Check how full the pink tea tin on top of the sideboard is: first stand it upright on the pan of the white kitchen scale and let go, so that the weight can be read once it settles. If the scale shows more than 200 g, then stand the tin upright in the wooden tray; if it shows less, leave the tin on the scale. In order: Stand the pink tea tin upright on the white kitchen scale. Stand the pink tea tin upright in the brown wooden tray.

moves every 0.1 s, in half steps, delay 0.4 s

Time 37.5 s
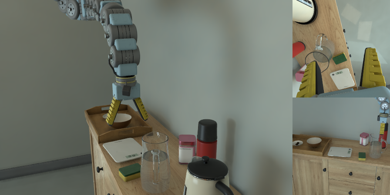C516 R482584475500600500406500465092e465493523

hold
B500497504
B500488516
B500476532
B499464546
B497455557
B495450564
B493447569
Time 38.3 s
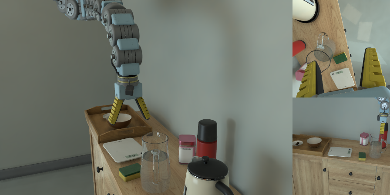C516 R485584477500600500408500462092e465493524

B490447569
B488451565
B487459557
B488468546
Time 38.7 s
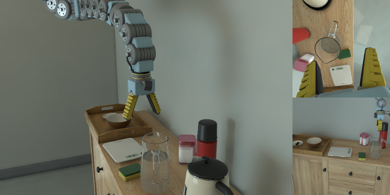C516 R496584490500600500416500446092e468493532

B491477532
B495488517
hold
hold
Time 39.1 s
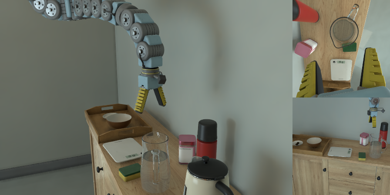C516 R503584510500600500428500431092e468493546

hold
hold
hold
hold
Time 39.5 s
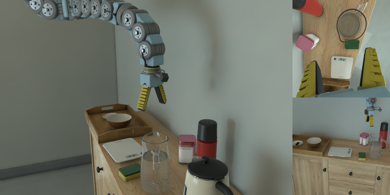C516 R504584515500600500431500427092e467493551

hold
hold
R500498500e501498502
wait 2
Re500500500
Re500504500
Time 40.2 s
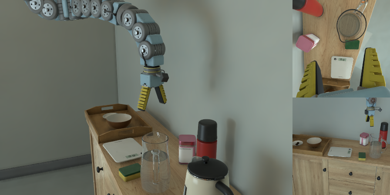C516 R504584515500600500431500427092e467493551

Re498502501
Re500504503
Re499504498
Re500504500
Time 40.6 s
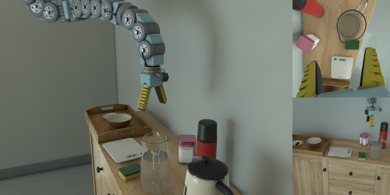C516 R504584515500600500431500427092e467492551

Re500506500
Re498506501
Re496506501
Re497506502
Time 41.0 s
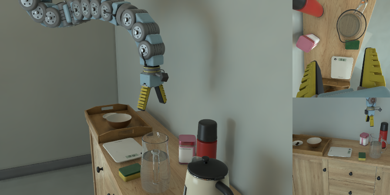C516 R504584515500600500431500427092e467493551

Re498510501
Re498512501
Re499512498
Re498512501
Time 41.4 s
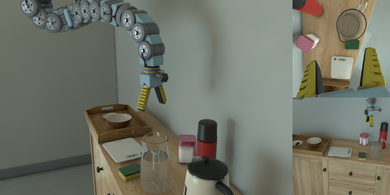C516 R504584515500600500431500427092e466494551

Re498514504
Re499520508
Re501528514
Re501528514
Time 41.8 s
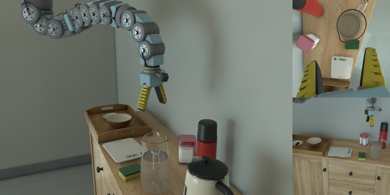C516 R504584515500600500431500427092e466495551

Re501528512
Re501528512
Re502528509
Re502528506
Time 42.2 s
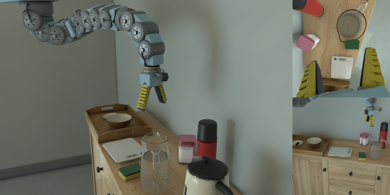C516 R504583515501600500431500428092e465499553

Re502528506
Re502528506
Re501528504
R500502500e501524502
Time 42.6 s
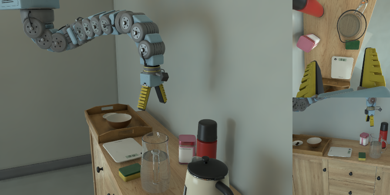C516 R504583515501600500431500427092e465504555

Re503520500
Re503516500
Re501514502
R500502500
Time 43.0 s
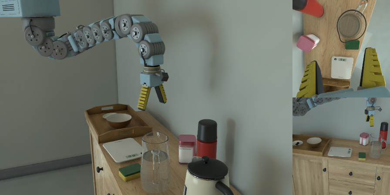C516 R504584515500600500431500428092e465510557

Re500508500
hold
hold
hold
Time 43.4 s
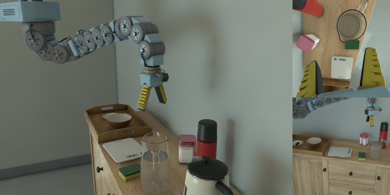C516 R504584515500600500431500428092e465514557

hold
R500500500
R506482508498494497500e504516519
R515462516495488494500e508526537
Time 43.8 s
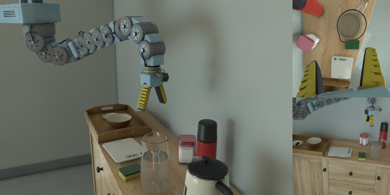C516 R504584515500600500431500427092e465515557

R526450531492482489500e507514550
R534446535488476487500e508508557
R538462544488472487500
R538482544489472486500
R539508546491472482500
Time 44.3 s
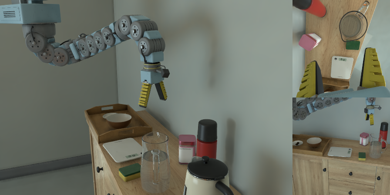C516 R505579517503600498434501424092e466517561

R537526542491474482500
R524530532493482488500
R515520516497488492500
R510516510498492494500
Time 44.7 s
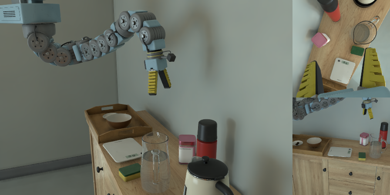C516 R513571525515598491450500413092e467520572

R508520511496494495500
R507522512498494497500
R510520510499494496500
R509518506498496494500
